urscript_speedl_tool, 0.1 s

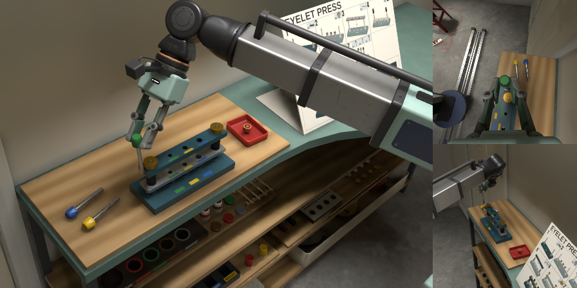R -98 629 722, -35 81 -48, -80 0 59, 20. Camera 842, 5 66 75, 100 -7 0

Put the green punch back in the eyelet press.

speedl(in_tool([-0.077, -0.004, -0.150, 0.00, 0.12, 0.02]), a=5)
rq_move(226)
